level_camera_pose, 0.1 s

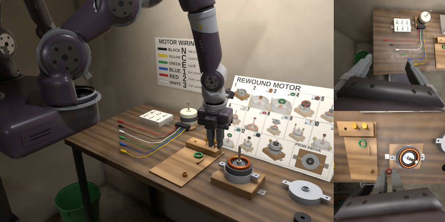R 132 425 766, 6 99 13, 87 1 -49, 17. L -374 278 1151, 39 87 31, 64 -1 -77, 94. Base. Camera 571, -2 37 93, 100 5 0
R533606442506599513587501451017 L407569538539587531564499423094 B500500500

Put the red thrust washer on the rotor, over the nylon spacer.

R541603437503600505583500444015 L406569538
